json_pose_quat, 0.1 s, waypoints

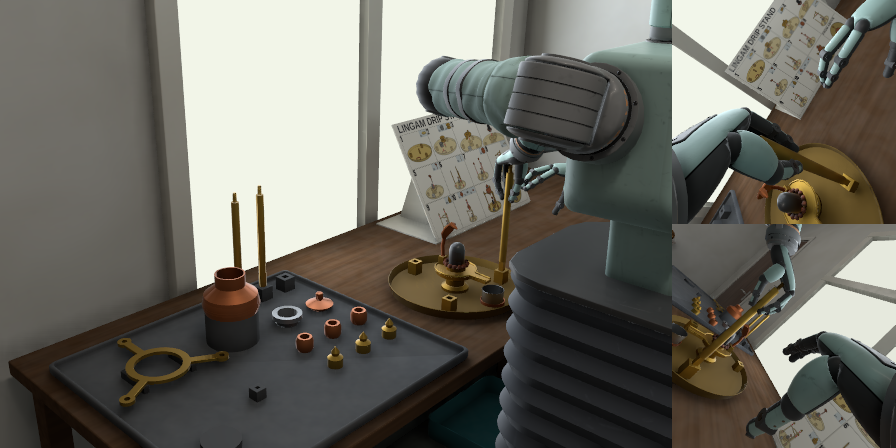R 378 -370 152, 36 52 -78, 44 64 63, 81, tips 13 -9 103, 20 89 104, 5 89 105. L 371 -221 198, 3 -1 -100, -95 32 -3, 7, tips 13 -27 105, 20 -47 106, 6 -47 105. Base. Camera -409 1063 698, 66 -66 -36, -71 -70 0
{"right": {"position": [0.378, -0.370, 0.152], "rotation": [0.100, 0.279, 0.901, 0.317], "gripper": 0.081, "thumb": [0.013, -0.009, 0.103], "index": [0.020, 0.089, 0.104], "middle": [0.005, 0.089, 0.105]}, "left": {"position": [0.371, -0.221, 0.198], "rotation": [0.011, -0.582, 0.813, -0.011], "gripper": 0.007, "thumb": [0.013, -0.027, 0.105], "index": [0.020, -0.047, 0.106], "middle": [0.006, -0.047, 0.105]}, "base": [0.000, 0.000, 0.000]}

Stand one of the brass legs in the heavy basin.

{"right": {"position": [0.378, -0.371, 0.152], "thumb": [0.013, -0.010, 0.103]}, "left": {"position": [0.371, -0.221, 0.193], "rotation": [0.009, -0.582, 0.813, -0.008], "gripper": 0.000, "thumb": [0.015, -0.040, 0.100], "index": [0.019, -0.039, 0.102], "middle": [0.005, -0.042, 0.103]}}
